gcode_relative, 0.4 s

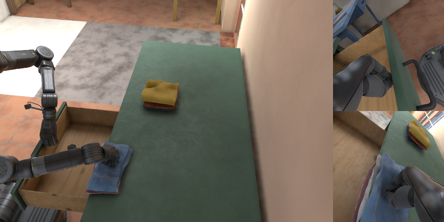R 634 -12 835, 0 -1 -100, 17 99 -1, 0, tips 13 49 121, 21 47 124, 3 49 125, -12 47 122, -28 49 110. L 281 132 748, -7 -2 -100, -19 98 0, 0, tips 15 -49 121, 21 -53 126, 5 -49 124, -12 -50 122, -28 -53 109. Base. Camera 967 -752 1878, -7 73 -68, 99 12 2

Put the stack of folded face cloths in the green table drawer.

T1 G91 G1 X-0.8 Y-0.1 Z1.6
T2 G91 G1 X11.3 Y1.2 Z2.2 A0.0 B-1.4 C0.7 S0.0
T2 M100 (thumb) -1.4 3.7 4.2
T2 M100 (index) 0.5 -2.7 2.4
T2 M100 (middle) 0.0 -1.4 1.1
M100 (base) -0.5 -0.1 0.0
